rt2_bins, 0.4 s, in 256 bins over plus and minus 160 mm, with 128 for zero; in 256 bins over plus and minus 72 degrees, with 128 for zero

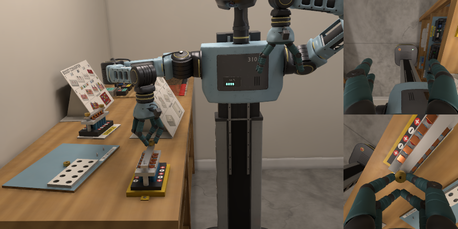R 386 -341 973, 0 0 -100, 61 -79 0, 17, tips 18 -17 130, 19 17 131, -19 5 127, -19 -7 127. L 308 101 1187, 0 0 -100, 0 -100 0, 112, tips 19 66 131, 19 -66 131, -19 -66 131, -19 66 131. Base. Camera 1532 -133 1390, -96 -10 -28, -9 99 -5

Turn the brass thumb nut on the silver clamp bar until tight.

0 129 141 128 128 128 36 249 128 124 130 128 133 131 128 133 131 128 123 130 128 128 128 128 128 128 0 128 128 128 128 128 128 128 128 128 128 128 128 128 128 128
